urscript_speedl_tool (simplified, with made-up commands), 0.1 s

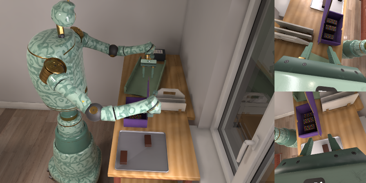R 109 924 1056, 1 79 62, 100 1 -4, 50. L 113 920 1437, -3 79 -61, -100 -1 3, 50. Base. Camera 1129, 2 59 81, 100 -4 0

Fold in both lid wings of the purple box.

right: speedl(in_tool([0.001, 0.002, 0.005, -0.01, 0.02, -0.03]), a=5)
right: rq_move(138)
left: speedl(in_tool([0.001, 0.000, 0.006, 0.00, 0.00, 0.00]), a=5)
left: rq_move(139)
set_base([0.000, 0.000, 0.00])
